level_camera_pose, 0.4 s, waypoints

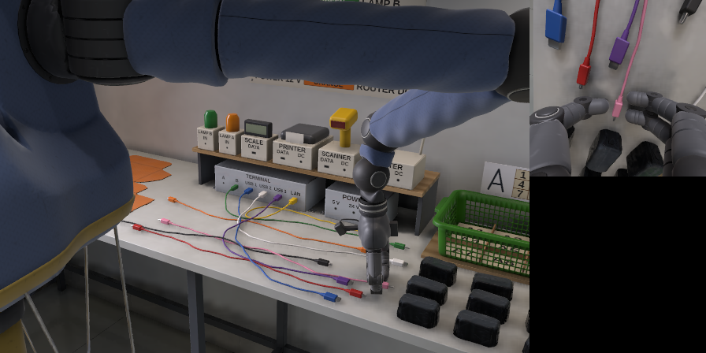R 258 654 1062, 12 99 -2, 23 -1 97, 24, tips 0 -24 159, 15 22 160, -15 23 160. Base. Camera 662, 0 35 94, 100 0 0
R564664515512599498523499597024t500500500i500500500m500500500 B500500500

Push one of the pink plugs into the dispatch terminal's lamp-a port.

R564665515513599499523498597024t500501500i500501500
